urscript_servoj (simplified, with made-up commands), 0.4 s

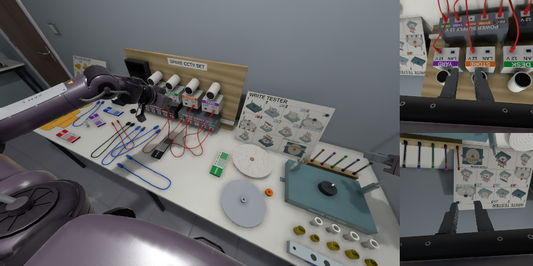R joints 43 96 -36 118 -42 -4 101, 553 -362 314, 76 20 -61, -26 97 0, 26. L joints 74 93 -65 119 -46 -6 100, 554 351 314, 76 -20 -62, 26 97 0, 25. Torso joints 747. Base. Head 24 46. Camera 128 30 659, 63 28 -72, 41 -91 0
right: servoj([0.7447, 1.6684, -0.6364, 2.0680, -0.7378, -0.0631, 1.7696])
right: rq_move(194)
left: servoj([1.2866, 1.6166, -1.1395, 2.0704, -0.8023, -0.0971, 1.7526])
left: rq_move(197)
set_torso([0.747])
set_base([0.000, 0.000, 0.0000])
set_head([0.4171, 0.8044])

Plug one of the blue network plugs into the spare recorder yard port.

left: servoj([1.2856, 1.6192, -1.1404, 2.0725, -0.8005, -0.0965, 1.7527])
set_base([0.000, 0.067, 0.0002])
